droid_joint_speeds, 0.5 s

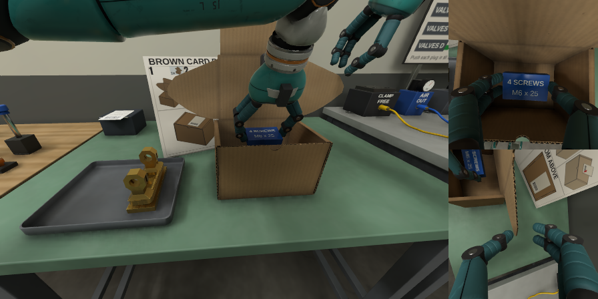R joints 76 54 -34 75 -102 90 -154, 626 -249 250, 31 27 -91, 94 3 33, 32, tips 0 -25 146, 12 24 147, -12 24 147. L joints 86 16 -65 81 -131 94 -6, 534 -61 118, 42 6 -91, 13 -99 -1, 70, tips 0 48 145, 12 -39 146, -12 -39 146. Torso joints 475. Base. Head 3 29. Camera 199 4 255, 88 4 -48, 5 -100 0

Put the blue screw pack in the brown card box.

[0.00, 0.00, 0.00, 0.00, 0.00, 0.00, 0.00, 0.75, 0.000, 0.000, 0.000, 0.000, 0.000, 0.000, 0.000, 0.000, 0.000, -0.14, -0.14, -0.16, -0.41, -0.13, -0.37, -0.11, 0.56, 0.000, 0.000, 0.000, 0.000, 0.000, 0.000, 0.000, 0.000, 0.000, 0.000, 0.000, 0.000, 0.000, 0.00, 0.00]
